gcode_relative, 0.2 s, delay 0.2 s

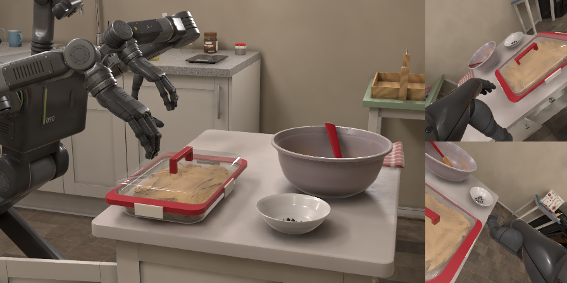R 590 -323 194, -1 0 -100, 99 12 -1, 0, tips 63 87 72, 21 93 125, 4 94 126, -12 94 121, -29 104 102. L 388 69 189, 4 2 -100, -100 -6 -4, 96, tips 15 13 123, 22 -106 124, 4 -106 125, -13 -106 121, -28 -105 102. Base. Camera 1304 -1358 573, -43 86 -28, 89 45 0

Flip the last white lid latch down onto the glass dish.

T1 G91 G1 X0.1 Y-0.8 Z-0.1
T2 G91 G1 X0.0 Y0.8 Z0.6 A-0.1 B0.1 C0.1 S96.0
